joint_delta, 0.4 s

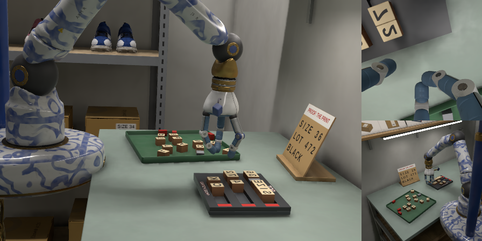R joints 29 33 29 102 -19 52 -123, 512 -56 74, -3 1 -100, -66 75 3, 24, tips 0 -43 147, 7 4 147, -8 4 147. Torso joints 537. Base. Camera 259 -1115 372, 14 97 -21, 99 -14 5

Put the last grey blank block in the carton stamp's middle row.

R437488588570438463369499t500499499i500500500m501500500 B500500500
